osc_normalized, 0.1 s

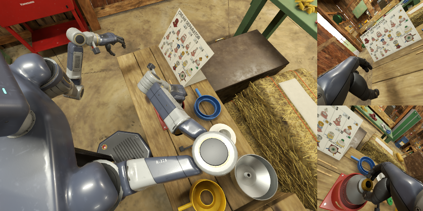R 476 -56 230, 0 -1 -100, 93 -37 1, 37, tips 15 19 124, 24 70 125, 6 72 125, -10 43 56, -22 42 51. L 422 399 217, 26 0 -96, -96 0 -26, 60, tips 15 -9 124, 23 -84 126, 7 -84 125, -10 -40 66, -21 -39 59. Base. Camera 229 -263 864, 23 32 -92, 80 -60 -1

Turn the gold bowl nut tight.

[-0.001, 0.006, -0.007, 0.011, 0.005, 0.319, 0.21, 0.000, 0.000, 0.000, 0.000, 0.000, 0.000, 0.000, 0.008, 0.000, 0.000, 0.000, 0.006, 0.000, 0.000, 0.000, 0.000, 0.000, 0.000, 0.000, 0.000, 0.000, -0.26, 0.000, 0.000, 0.000, 0.000, 0.000, 0.000, 0.000, 0.000, 0.000, 0.000, 0.000, 0.000, 0.000, 0.000, 0.000, 0.000, 0.000, 0.000]
